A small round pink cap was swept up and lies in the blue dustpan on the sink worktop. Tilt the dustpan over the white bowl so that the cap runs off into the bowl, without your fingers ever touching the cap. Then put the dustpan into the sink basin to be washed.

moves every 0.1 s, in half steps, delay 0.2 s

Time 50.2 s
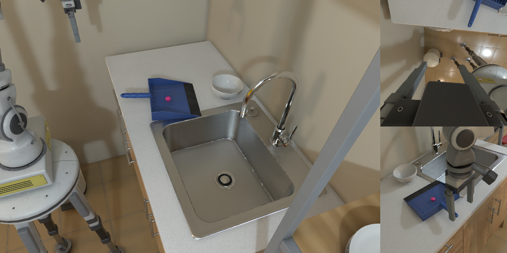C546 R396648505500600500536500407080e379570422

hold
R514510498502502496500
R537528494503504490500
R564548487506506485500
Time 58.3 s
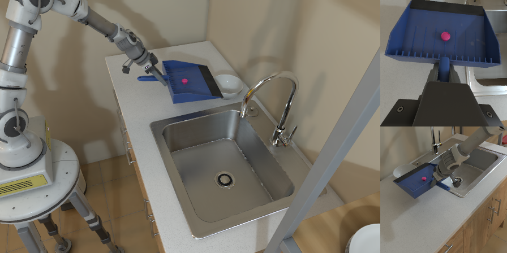C546 R484690492553583515526501403022e402582438

R510496499500498498500
hold
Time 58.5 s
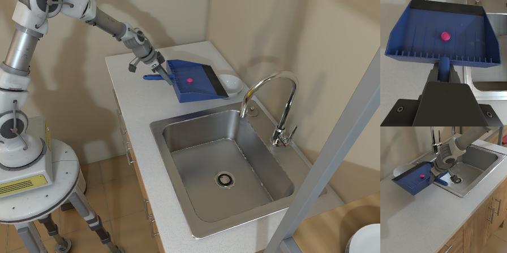C546 R489689492551585516528501404022e407583435

hold
hold
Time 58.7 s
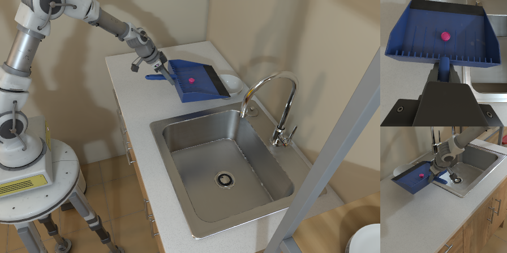C546 R490689491550585516529501404022e409583434

R504482500497500508500
R508466501494500517500
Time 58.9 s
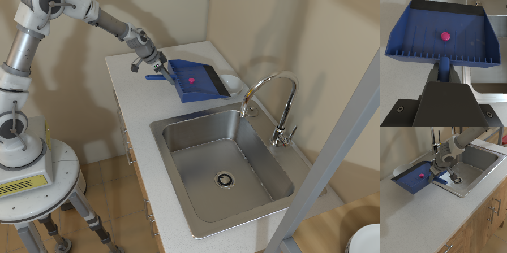C546 R490689492550585516529501404022e408583434

R512454503493500523500
R512454503493500525500
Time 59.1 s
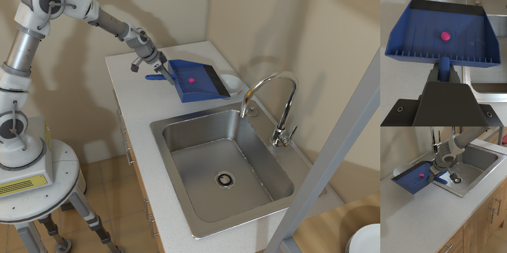C546 R490688491549586515529500404022e409583434

R512454505493498523500
R514456503494498521500
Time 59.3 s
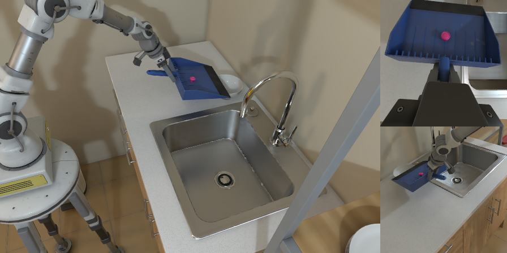C546 R491684491542590513529500404022e413584430

R515456506494500519500
R517458506494500517500
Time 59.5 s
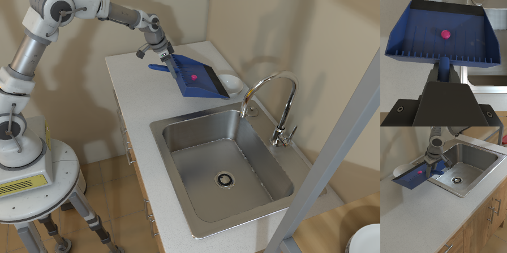C546 R492680492533594511529500404022e417585429

R521458506494500517500
R521460506496500518500
